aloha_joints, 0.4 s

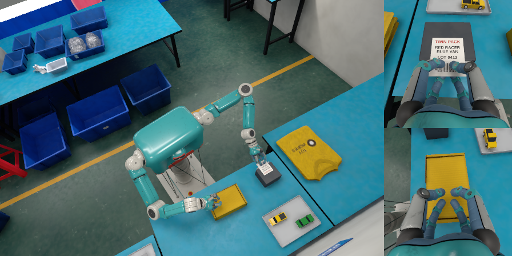R joints 64 19 -23 94 67 -88 121, 525 8 135, 18 68 -71, 55 -66 -50, 19, tips 0 -16 123, 16 0 123, 0 16 123, -16 0 123. L joints 43 103 -51 131 -139 36 25, 487 398 78, 78 -10 -62, 35 -75 56, 9, tips 0 13 123, 17 0 123, 0 -9 124, -9 0 123. Torso joints 317. Base. Camera 819 -186 1522, -49 22 -84, 57 81 -12
[0.749, 1.804, -0.889, 2.287, -2.426, 0.631, 0.428, 0.07, 0.000, 0.013, 0.123, 0.017, 0.000, 0.123, 0.000, -0.009, 0.124, -0.009, 0.000, 0.123, 1.114, 0.338, -0.398, 1.634, 1.173, -1.535, 2.110, 0.15, 0.000, -0.016, 0.123, 0.016, 0.000, 0.123, 0.000, 0.016, 0.123, -0.016, 0.000, 0.123, 0.317, 0.000, 0.000, 0.000]

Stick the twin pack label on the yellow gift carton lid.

[0.750, 1.804, -0.889, 2.286, -2.422, 0.631, 0.424, 0.00, 0.000, 0.002, 0.118, 0.004, 0.000, 0.117, 0.000, 0.003, 0.116, 0.003, 0.000, 0.116, 1.115, 0.337, -0.398, 1.634, 1.173, -1.535, 2.110, 0.16, 0.000, -0.016, 0.123, 0.016, 0.000, 0.123, 0.000, 0.016, 0.123, -0.016, 0.000, 0.123, 0.317, 0.000, 0.000, 0.000]
